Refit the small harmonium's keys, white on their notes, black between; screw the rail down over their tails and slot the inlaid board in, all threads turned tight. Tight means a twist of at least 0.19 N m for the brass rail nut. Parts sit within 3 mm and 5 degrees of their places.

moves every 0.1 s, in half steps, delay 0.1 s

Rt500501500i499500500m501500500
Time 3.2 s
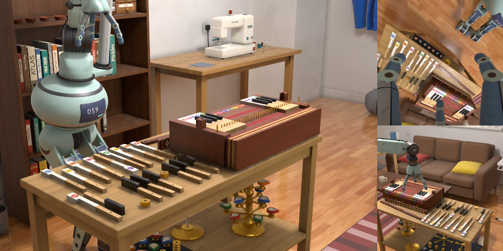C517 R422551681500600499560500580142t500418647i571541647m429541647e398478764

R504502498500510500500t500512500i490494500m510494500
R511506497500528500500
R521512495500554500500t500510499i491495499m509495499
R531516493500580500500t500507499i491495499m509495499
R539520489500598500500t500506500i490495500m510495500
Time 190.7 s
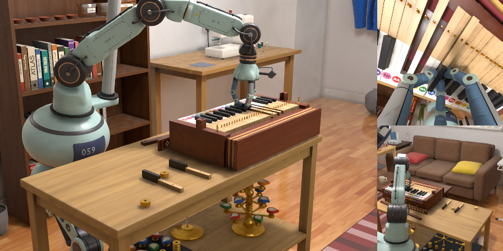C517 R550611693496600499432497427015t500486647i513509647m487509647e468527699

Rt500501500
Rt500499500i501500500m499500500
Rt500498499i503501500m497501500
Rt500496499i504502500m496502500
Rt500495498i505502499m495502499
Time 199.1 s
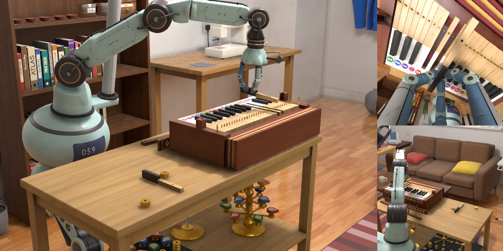C517 R557600700495600505432500427015t500487647i513510647m487510646e473535702

hold
hold
hold
R501506499503504497500
R501512501504506496500
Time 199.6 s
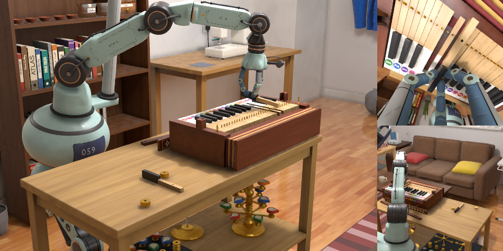C517 R557602700495600505432501427015t500487647i513510647m487510646e473535702

R501512501
R500512500
R500512500
R500510500
R500510500
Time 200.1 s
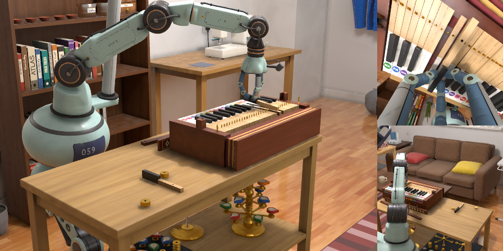C517 R557605700497600507430503429015t500487647i513510647m487510646e473534701

R500508500500502500500
R500508500500500500500
R500510500499496499500
R499516501496498496500
R497518503494500492500
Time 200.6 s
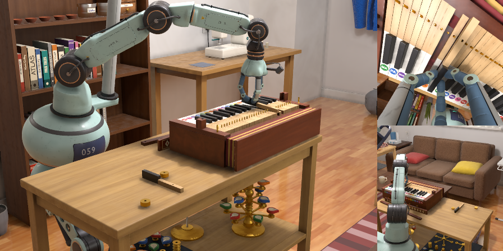C517 R557608700497600507430503428015t500487647i513510647m487510646e473534701

R497512500495498493500
R497504497497496497500
hold
hold
hold
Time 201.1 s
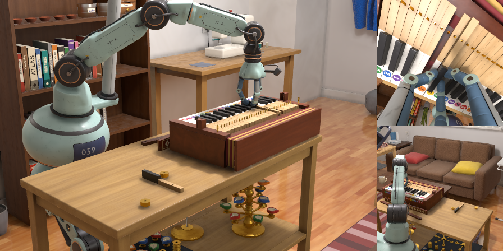C517 R557610700501600503432503427015t500487647i513510647m487510646e471531702

Rt500501500i500499500m500499500
Rt500501500i499500500m501500500
Rt500498500i502501500m498501500
Rt500497499i504501500m496501500
Rt500493499i506502500m494502500
